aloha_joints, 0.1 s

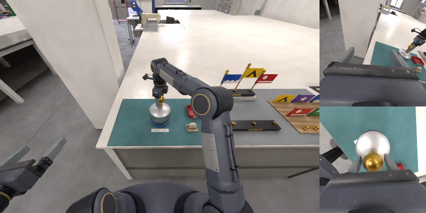R joints -28 53 -2 50 -16 87 139, 570 -1 196, 0 -1 -100, 94 -34 0, 67. L joints 20 -70 -20 136 15 42 136, 211 359 334, 96 10 -28, 15 -97 17, 110. Torso joints 553. Base. Head 0 45. Camera 53 1 665, 71 0 -71, 0 -100 0
[0.344, -1.228, -0.358, 2.370, 0.260, 0.735, 2.374, 1.00, -0.497, 0.920, -0.043, 0.871, -0.283, 1.516, 2.421, 0.61, 0.553, 0.000, 0.000, 0.000, -0.001, 0.785]

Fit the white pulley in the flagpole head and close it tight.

[0.344, -1.229, -0.358, 2.370, 0.260, 0.734, 2.374, 1.00, -0.496, 0.920, -0.044, 0.885, -0.282, 1.499, 2.423, 0.61, 0.553, 0.000, 0.000, 0.000, 0.002, 0.784]
